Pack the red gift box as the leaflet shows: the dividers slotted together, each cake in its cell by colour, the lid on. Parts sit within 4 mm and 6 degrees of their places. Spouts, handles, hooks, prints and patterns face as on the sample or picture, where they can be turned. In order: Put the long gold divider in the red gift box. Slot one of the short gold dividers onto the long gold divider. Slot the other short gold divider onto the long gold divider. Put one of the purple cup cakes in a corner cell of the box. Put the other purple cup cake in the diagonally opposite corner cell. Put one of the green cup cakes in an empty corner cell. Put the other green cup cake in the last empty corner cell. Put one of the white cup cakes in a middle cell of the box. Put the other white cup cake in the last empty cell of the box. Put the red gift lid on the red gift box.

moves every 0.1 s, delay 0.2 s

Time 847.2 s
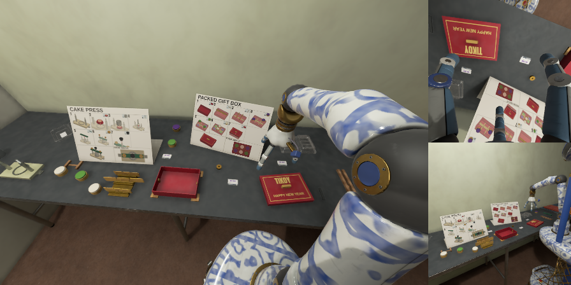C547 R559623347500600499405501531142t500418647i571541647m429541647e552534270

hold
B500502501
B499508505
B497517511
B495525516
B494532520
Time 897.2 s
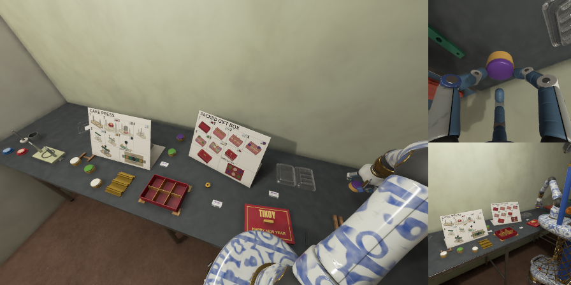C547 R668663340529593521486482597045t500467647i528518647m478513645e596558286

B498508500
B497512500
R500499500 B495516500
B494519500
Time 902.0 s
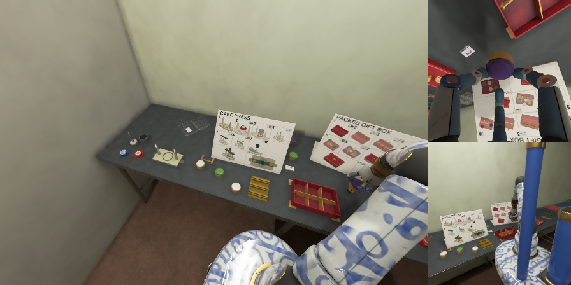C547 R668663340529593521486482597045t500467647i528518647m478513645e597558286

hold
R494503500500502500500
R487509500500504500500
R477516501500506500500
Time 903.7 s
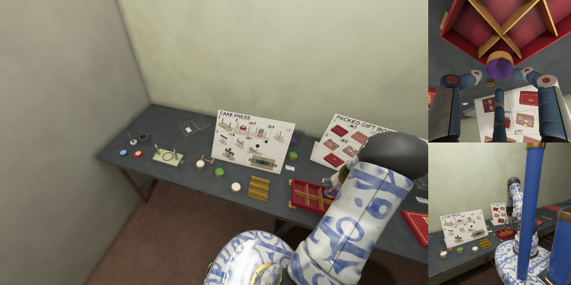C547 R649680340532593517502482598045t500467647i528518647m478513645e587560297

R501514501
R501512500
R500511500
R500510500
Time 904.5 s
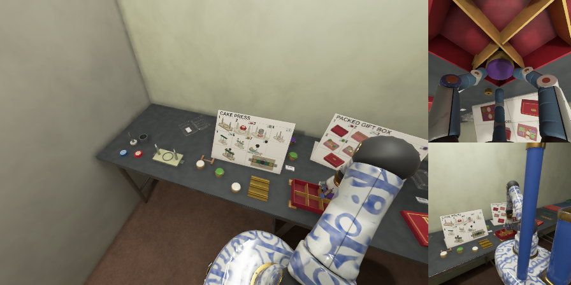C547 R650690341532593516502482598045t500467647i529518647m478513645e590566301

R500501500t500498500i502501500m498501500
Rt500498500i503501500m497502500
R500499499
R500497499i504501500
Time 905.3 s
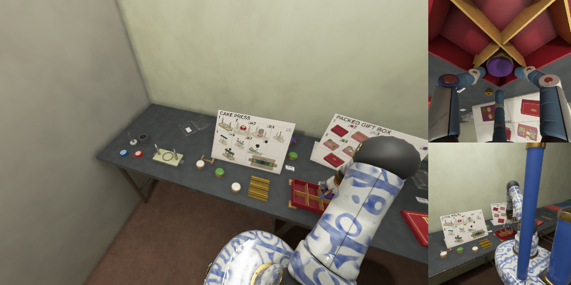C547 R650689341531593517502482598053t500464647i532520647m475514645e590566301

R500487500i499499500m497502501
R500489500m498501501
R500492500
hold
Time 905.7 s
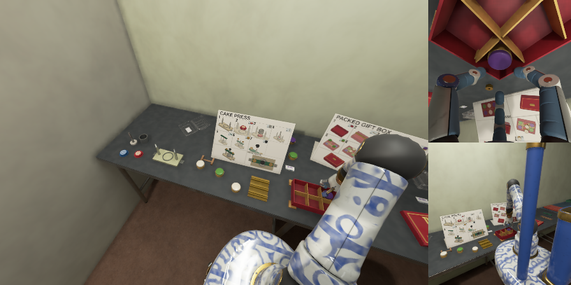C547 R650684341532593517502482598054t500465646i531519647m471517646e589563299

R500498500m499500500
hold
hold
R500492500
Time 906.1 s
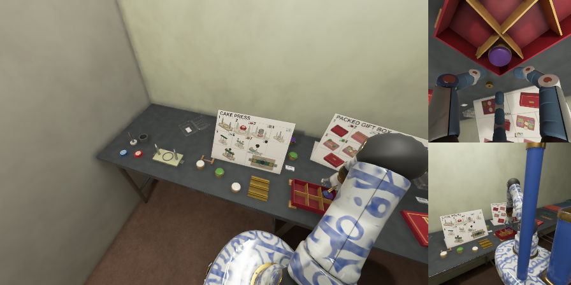C547 R650682341532593517502482598055t500465646i531518647m470517646e588562298

R500483502
R498474511
R497470520500501501500t500497500i503501500m497502500
R497475520501505507500t500494500i505502500m495503500
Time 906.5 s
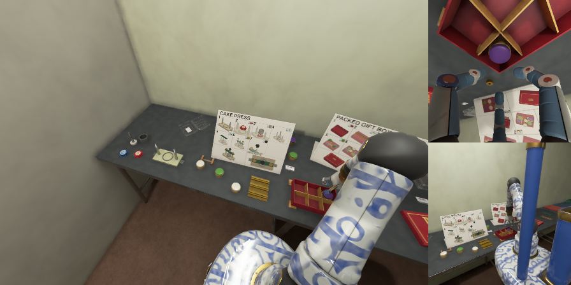C547 R650679341532593517502482598055t500465646i531518647m469517646e587560297

R499482516502508512500
R500484515503510515500
R499484516504510515500i501501500m499501500
R499483518504510515500
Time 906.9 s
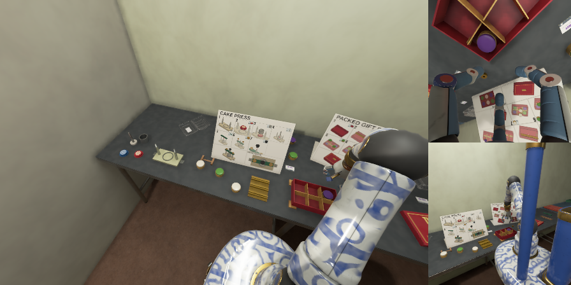C547 R649668349524596516510481598064t500460646i534520647m465520646e586558296

R499483518505509515500
R499481520506509515500
R498480521506509514500
R498480521507509513500
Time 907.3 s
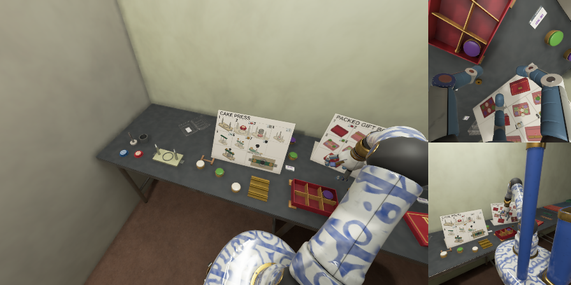C547 R648661357505598519529480594066t500459646i535520647m465520646e592562295

R498482519507508512500
R499486514505506509500
R499491510504504506500
R499495505502502503500
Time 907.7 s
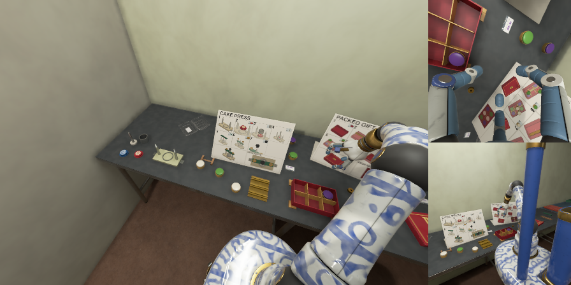C547 R647653366490595528545479587066t500459646i535520647m465520646e597566295

R500498501501501501500
hold
R500500500
hold
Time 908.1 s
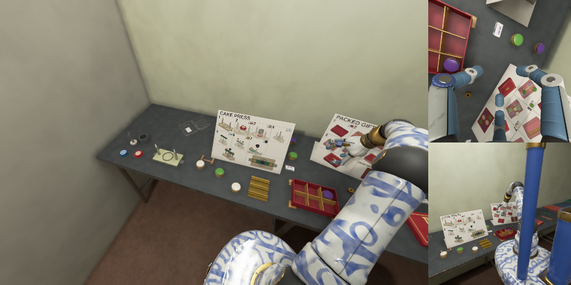C547 R646650369485594532550479584066t500459646i535520647m465520646e599568295

B504502500
B510505500
B517509499
B523513499
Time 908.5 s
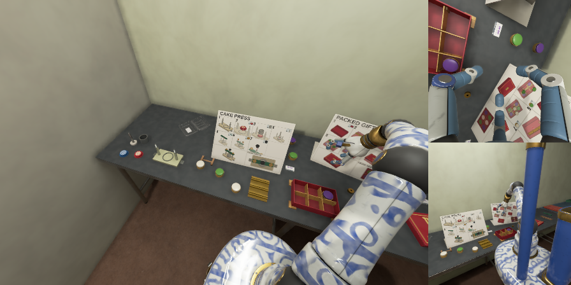C547 R646650369486594532550479584066t500459646i535520647m465520646e599568295

B529516498
B533518498
B537520498
B540522498
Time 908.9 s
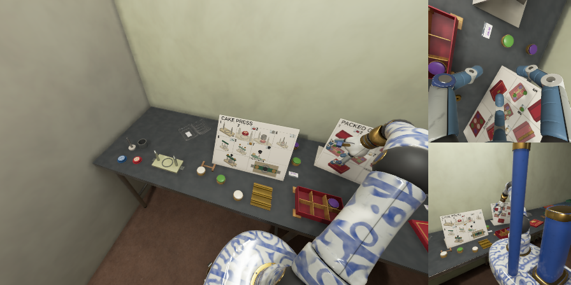C547 R646650369486594532550479584066t500459646i535520647m465520646e599568293

B541522498
B542522498
R500500500 B541522498
B539521498
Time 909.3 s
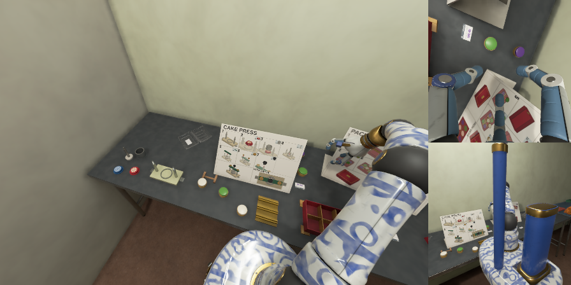C547 R646650369486594532550479584066t500459646i535520647m465520646e599568292

B535519498
B530516499
B525513499
B519510499
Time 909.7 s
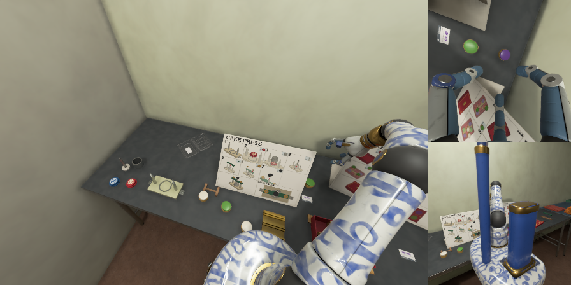C547 R646650369486594532550479584066t500459646i535520647m465520646e599568293

B512507499
hold
hold
hold
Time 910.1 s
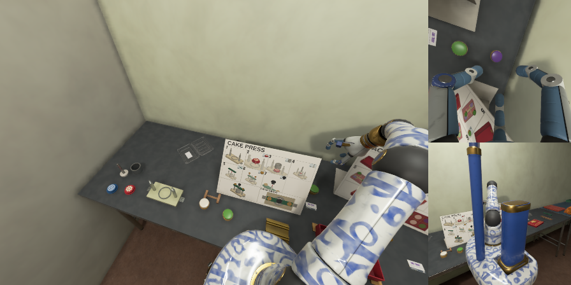C547 R646650369486594532550479584066t500459646i535520647m465520646e599568294

hold
hold
R499507503
R498515507501501501500
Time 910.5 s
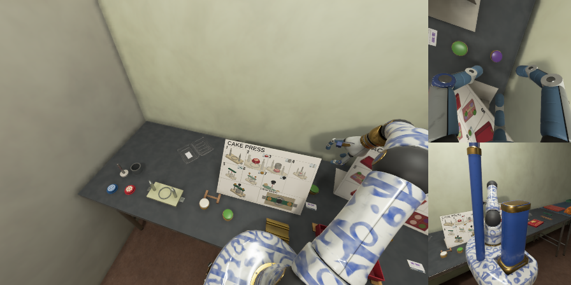C547 R646650369486594532550479584066t500459646i535520647m465520646e599568295

R495527513501501502500
R494536517502502503500
R494543521502502503500
R493545521503503503500
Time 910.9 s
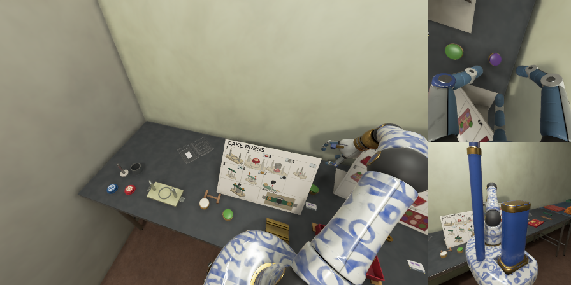C547 R645659373484593533551479583066t500459646i535520647m465520646e600572297

R493545520503502503500
R494541517502502502500
R496532512501501501500
R497521507
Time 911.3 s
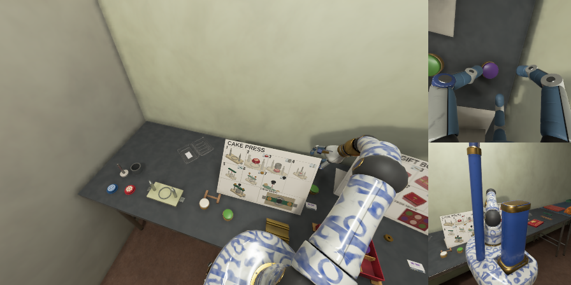C547 R642678382480591537555479581066t500459646i535520647m465520646e604585303

R499510503
hold
hold
hold
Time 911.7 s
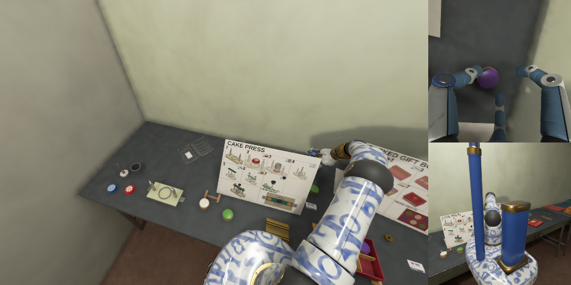C547 R641686384480591537556479580066t500459646i535520647m465520646e604594306

hold
R500504500
R500509501
R499511502
R499511503
R499511502
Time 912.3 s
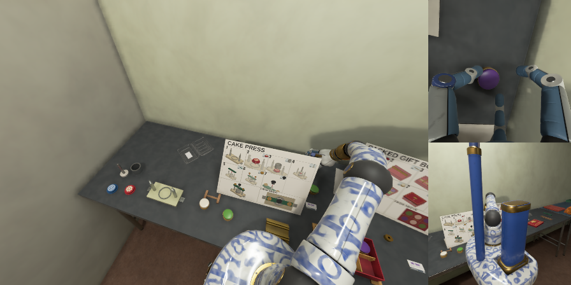C547 R641688385480591537556479580066t500459646i535520647m465520646e605595306

R500510502
R500505501
hold
hold
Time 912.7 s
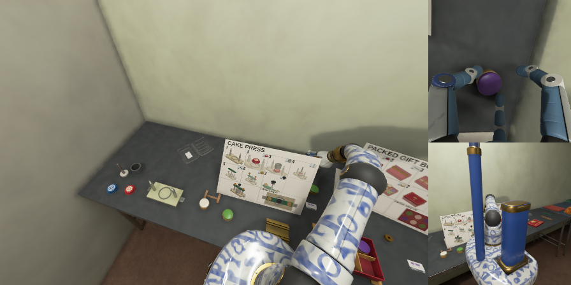C547 R640692386480591537556479580066t500459646i535520647m465520646e605599307

Rt500502500i498499500m502499500
Rt500508500i493496500m507496500
Rt500511500i490494500m510494500
Rt500511500i490494500m510494500
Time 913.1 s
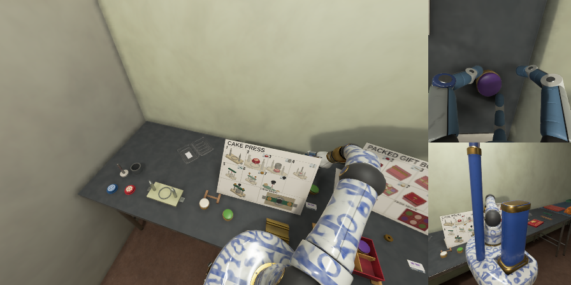C547 R640693386480591537556479580064t500460646i534520647m465520646e605599307

Rt500502500i493496500m504497500
Rt500502499i498499499m504496498
Rt500503498i499499498m504495497
Rt500507498i497498498m507493497
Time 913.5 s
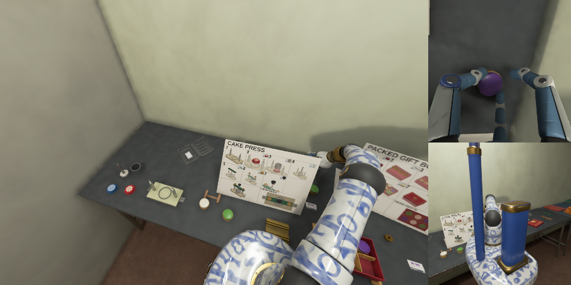C547 R640693386480591537556479580048t500466647i524514647m471518647e605599307

Rm506494498
hold
hold
R500492500
R500482500
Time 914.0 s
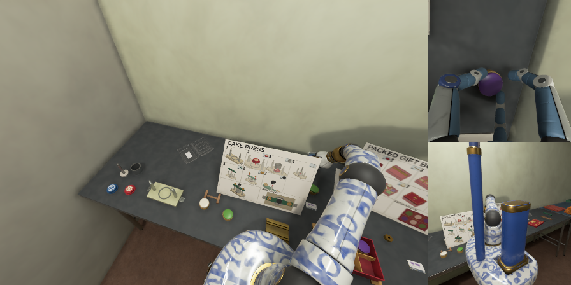C547 R640693386480591537556479580045t500467646i521512645m472518646e605599307

R500469498m506492498
R500459495
R500453489
R500453483500499500500
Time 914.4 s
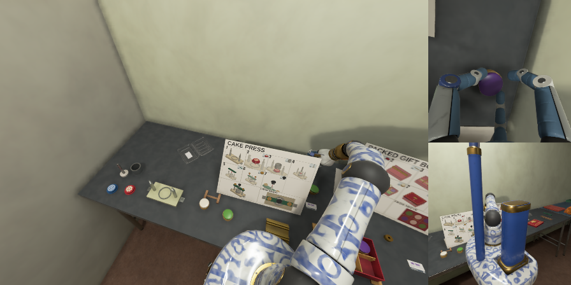C547 R640686385480591537556479580044t500467646i521512645m472518646e604594306

R501457478500494500500
R501463476499488500500
R502467473499484500500
R502469469499482500500
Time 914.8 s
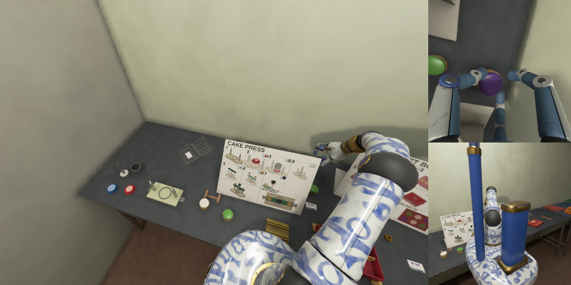C547 R641666379480591537553478582044t500467646i521512645m472518647e602578300

R502470464500482501500
R502471462500482501500
R502473462499482500500
R501476464499484500500m505492498
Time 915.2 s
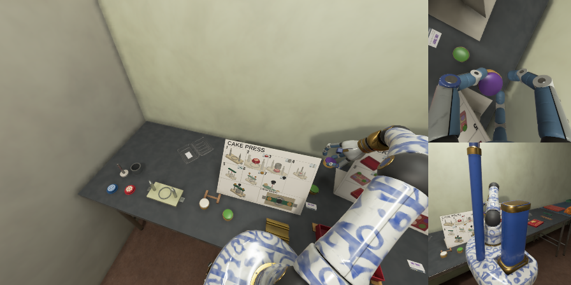C547 R641653366471591531532478592044t500467646i521512645m472518647e603570292

R500481472499487501500
R501487481499491500500
R501494491
hold
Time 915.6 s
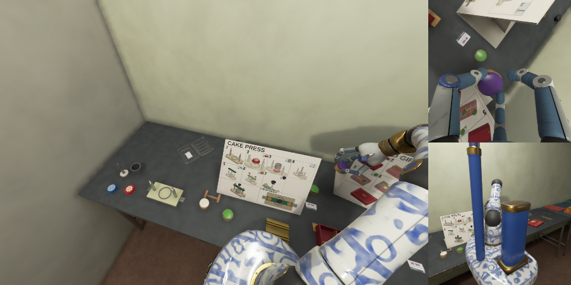C547 R641642351465591524510479597044t500467646i521512645m472517647e603564285

R500500500500499501500
hold
R500500500500500500500
hold
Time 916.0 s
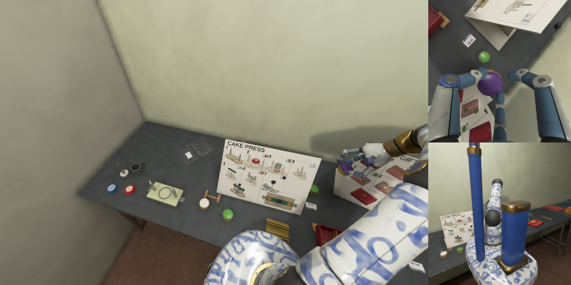C547 R641641349464591522506479598045t500467646i521512645m471517647e604564284

hold
hold
B497497500
B491491500
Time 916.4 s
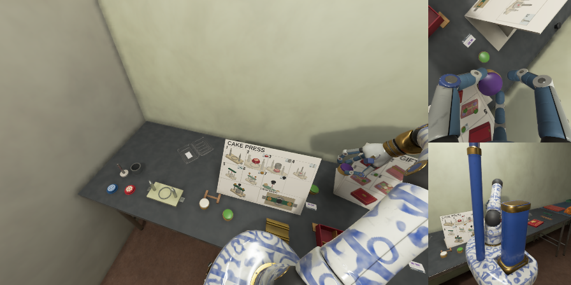C547 R641641348464591522506479598045t500467646i521512645m471517647e603564284

B485485500
B480479500
B475475500
B472471501
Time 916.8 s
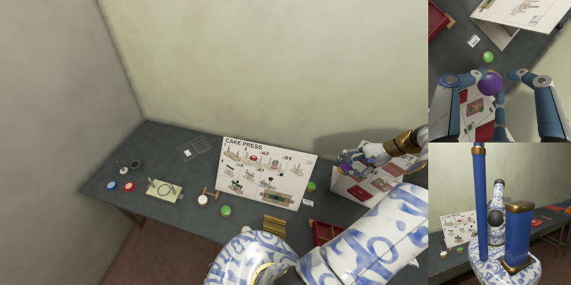C547 R641641348464591522506479598045t500467646i521512645m471517647e603564285

B469468501
B467466500
B467467500
B469468500
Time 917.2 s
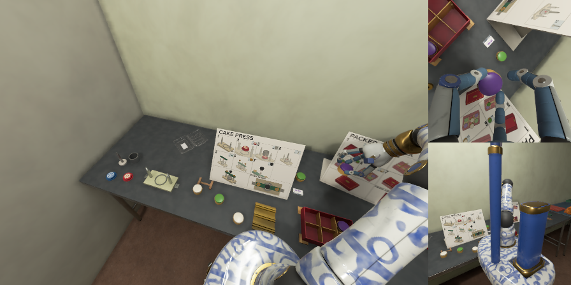C547 R641641348464591522506479598045t500467646i521512645m471517647e602564286

B471471500
B474474500
B478478500
B484483500
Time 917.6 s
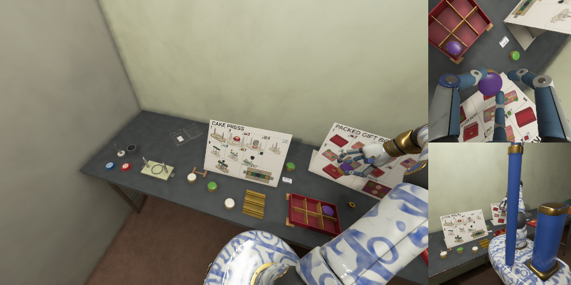C547 R641641349464591522506479598045t500467646i521512645m471517647e602564286

B490489500
B495495500
hold
hold
